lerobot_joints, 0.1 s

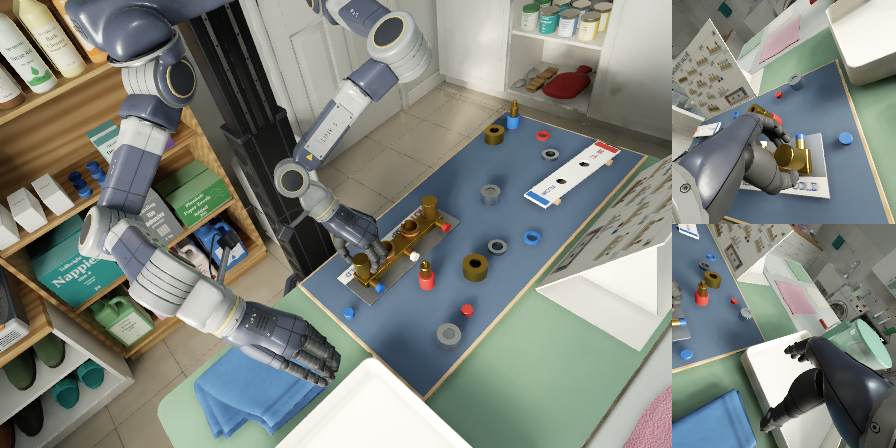R joints 65 59 -67 80 73 -72 -32, 542 -338 191, 0 0 -100, 82 57 0, 96, tips 15 -12 123, 21 106 124, 4 106 125, -13 107 122, -28 104 102. L joints -21 80 -117 75 57 -84 132, 415 -107 82, -1 0 -100, -91 -41 1, 43, tips 15 -18 124, 24 -75 126, 6 -75 125, -10 -40 66, -21 -39 59. Torso joints 706. Base. Camera 894 -388 780, -62 33 -71, 64 74 -22
{"right_j1.pos": 65.5, "right_j2.pos": 58.7, "right_j3.pos": -66.5, "right_j4.pos": 80.2, "right_j5.pos": 73.3, "right_j6.pos": -72.5, "right_j7.pos": -32.0, "right_grip.pos": 100, "right_thumb_x.pos": 15.0, "right_thumb_y.pos": -12.0, "right_thumb_z.pos": 123.1, "right_index_x.pos": 21.1, "right_index_y.pos": 105.6, "right_index_z.pos": 124.2, "right_middle_x.pos": 4.0, "right_middle_y.pos": 106.3, "right_middle_z.pos": 125.3, "right_ring_x.pos": -12.5, "right_ring_y.pos": 106.7, "right_ring_z.pos": 121.6, "right_little_x.pos": -28.1, "right_little_y.pos": 104.4, "right_little_z.pos": 102.2, "left_j1.pos": -20.8, "left_j2.pos": 80.1, "left_j3.pos": -117.2, "left_j4.pos": 74.8, "left_j5.pos": 56.6, "left_j6.pos": -84.2, "left_j7.pos": 132.4, "left_grip.pos": 44, "left_thumb_x.pos": 14.5, "left_thumb_y.pos": -17.7, "left_thumb_z.pos": 124.0, "left_index_x.pos": 23.9, "left_index_y.pos": -75.4, "left_index_z.pos": 125.6, "left_middle_x.pos": 6.2, "left_middle_y.pos": -75.0, "left_middle_z.pos": 125.5, "left_ring_x.pos": -10.1, "left_ring_y.pos": -40.0, "left_ring_z.pos": 66.3, "left_little_x.pos": -21.1, "left_little_y.pos": -39.5, "left_little_z.pos": 59.3, "t1.pos": 706.3, "forward.pos": 0.0, "left.pos": 0.0, "turn_left.pos": 0.0}

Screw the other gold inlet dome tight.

{"right_j1.pos": 65.4, "right_j2.pos": 58.7, "right_j3.pos": -66.6, "right_j4.pos": 80.3, "right_j5.pos": 73.2, "right_j6.pos": -72.4, "right_j7.pos": -31.9, "right_grip.pos": 100, "right_thumb_x.pos": 14.9, "right_thumb_y.pos": -12.0, "right_thumb_z.pos": 123.1, "right_index_x.pos": 21.1, "right_index_y.pos": 105.6, "right_index_z.pos": 124.3, "right_middle_x.pos": 3.9, "right_middle_y.pos": 106.3, "right_middle_z.pos": 125.3, "right_ring_x.pos": -12.6, "right_ring_y.pos": 106.7, "right_ring_z.pos": 121.6, "right_little_x.pos": -28.2, "right_little_y.pos": 104.3, "right_little_z.pos": 102.2, "left_j1.pos": -24.5, "left_j2.pos": 77.5, "left_j3.pos": -112.8, "left_j4.pos": 66.6, "left_j5.pos": 60.9, "left_j6.pos": -91.4, "left_j7.pos": 138.4, "left_grip.pos": 44, "left_thumb_x.pos": 14.6, "left_thumb_y.pos": -17.5, "left_thumb_z.pos": 124.0, "left_index_x.pos": 23.8, "left_index_y.pos": -75.2, "left_index_z.pos": 125.5, "left_middle_x.pos": 6.2, "left_middle_y.pos": -75.0, "left_middle_z.pos": 125.5, "left_ring_x.pos": -10.2, "left_ring_y.pos": -39.9, "left_ring_z.pos": 66.3, "left_little_x.pos": -20.9, "left_little_y.pos": -39.6, "left_little_z.pos": 58.9, "t1.pos": 706.4, "forward.pos": 0.0, "left.pos": 0.0, "turn_left.pos": 0.0}
